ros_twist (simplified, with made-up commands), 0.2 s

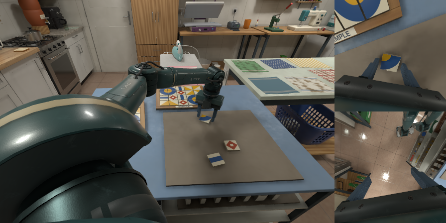R 299 -375 1241, 0 0 -100, 0 100 0, 110. L 552 425 940, -1 0 -100, 42 -91 -1, 60. Base. Head 55 38. Camera 79 71 1407, 45 65 -61, 82 -57 0

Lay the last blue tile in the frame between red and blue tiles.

right_twist: {linear: {x: 0.000, y: 0.000, z: 0.000}, angular: {x: 0.00, y: 0.00, z: 0.00}}
right_gripper: {position: 0.110}
left_twist: {linear: {x: -0.001, y: 0.000, z: -0.015}, angular: {x: 0.00, y: 0.00, z: 0.00}}
left_gripper: {position: 0.060}
cmd_vel: {linear: {x: 0.000, y: 0.000}, angular: {z: 0.00}}
head: {pan: 0.00, tilt: 0.00}
